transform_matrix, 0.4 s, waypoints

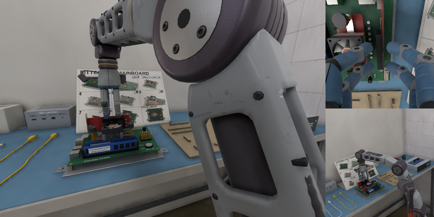R 780 186 100, 1 0 -100, 100 0 1, 20, tips 19 -18 146, 18 18 146, -18 19 146, -18 -18 146. Base. Head -19 12. Camera 305 160 214, 92 -32 -22, -32 -95 0
matrix: 0.002 1.000 0.012 0.780 1.000 -0.002 -0.002 0.186 -0.002 0.012 -1.000 0.100; gripper: 0.020; thumb: 0.019 -0.018 0.146; index: 0.018 0.018 0.146; middle: -0.018 0.019 0.146; ring: -0.018 -0.018 0.146
base: 0.000 0.000 0.000
head: -0.329 0.217

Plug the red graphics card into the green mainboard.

matrix: 0.002 1.000 0.012 0.781 1.000 -0.002 -0.002 0.187 -0.002 0.012 -1.000 0.118; gripper: 0.024; thumb: 0.019 -0.020 0.147; index: 0.018 0.020 0.147; middle: -0.018 0.020 0.147; ring: -0.018 -0.020 0.147
head: -0.329 0.218
